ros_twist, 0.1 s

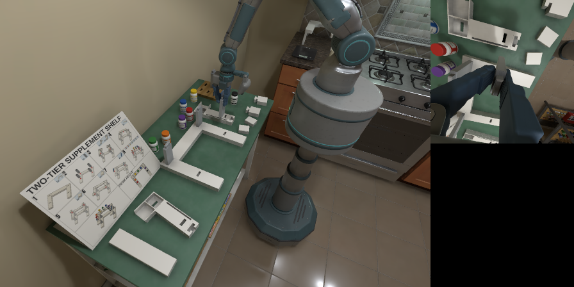R 471 161 173, 0 0 -100, -100 -4 0, 15. Base. Camera 115 1016 844, 29 -63 -72, -89 -45 4

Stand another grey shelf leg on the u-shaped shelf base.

twist: {linear: {x: -0.127, y: 0.144, z: -0.041}, angular: {x: 0.00, y: 0.04, z: -0.10}}
gripper: {position: 0.000}
cmd_vel: {linear: {x: 0.000, y: 0.000}, angular: {z: 0.00}}
